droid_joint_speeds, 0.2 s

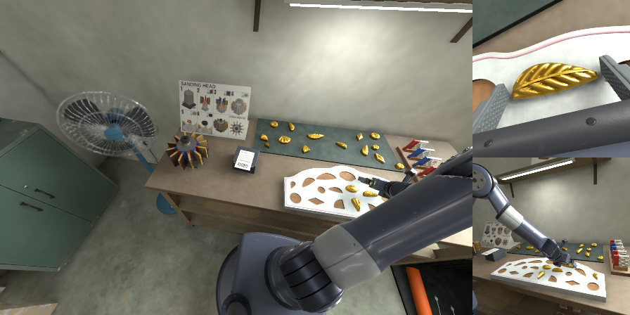R joints 53 54 85 76 28 73, 497 -406 44, 66 -12 -74, -19 -98 -1, 110. Torso joints 538. Base. Camera 14 167 707, 60 12 -79, 19 -98 0

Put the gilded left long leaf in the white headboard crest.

[0.00, 0.00, 0.01, 0.02, -0.01, -0.02, 0.00, 0.000, 0.000, 0.000, 0.00]
